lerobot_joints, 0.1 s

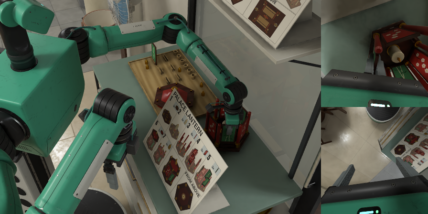R joints 101 47 -66 116 -68 115 -104, 455 -208 1308, 0 0 -100, 0 100 0, 110. L joints 85 44 -102 81 88 -74 52, 672 315 955, 1 0 -100, -25 97 0, 5. Torso joints 735. Base. Camera 733 -708 2064, -23 68 -70, 95 31 -2
{"right_j1.pos": 100.8, "right_j2.pos": 46.5, "right_j3.pos": -65.8, "right_j4.pos": 116.1, "right_j5.pos": -67.7, "right_j6.pos": 114.6, "right_j7.pos": -103.9, "right_grip.pos": 100, "left_j1.pos": 85.1, "left_j2.pos": 44.0, "left_j3.pos": -101.8, "left_j4.pos": 80.6, "left_j5.pos": 88.4, "left_j6.pos": -74.0, "left_j7.pos": 51.6, "left_grip.pos": 5, "t1.pos": 735.1, "forward.pos": 0.0, "left.pos": 0.0, "turn_left.pos": 0.0}

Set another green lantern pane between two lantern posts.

{"right_j1.pos": 100.8, "right_j2.pos": 46.5, "right_j3.pos": -65.8, "right_j4.pos": 116.1, "right_j5.pos": -67.7, "right_j6.pos": 114.6, "right_j7.pos": -103.9, "right_grip.pos": 100, "left_j1.pos": 84.6, "left_j2.pos": 43.9, "left_j3.pos": -101.8, "left_j4.pos": 80.4, "left_j5.pos": 88.2, "left_j6.pos": -73.6, "left_j7.pos": 51.6, "left_grip.pos": 0, "t1.pos": 735.1, "forward.pos": 0.1, "left.pos": -0.1, "turn_left.pos": 0.0}
